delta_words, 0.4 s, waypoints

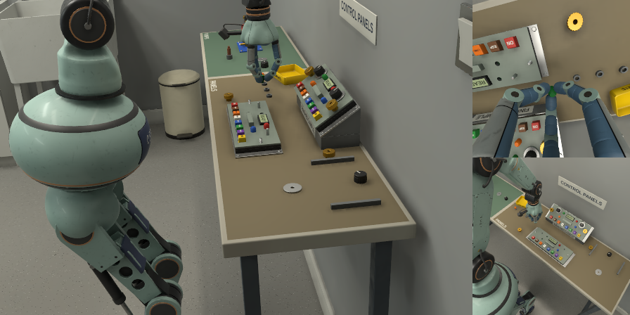R 33 463 1439, 0 100 1, 60 -1 80, 8, tips 0 -11 147, 11 7 147, -11 6 146. Base. Camera 542, -3 43 90, 100 7 0

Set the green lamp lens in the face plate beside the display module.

R left 7 down 14 near 99 cw 8 close 8t500506497i490494495m507496496 B500500500
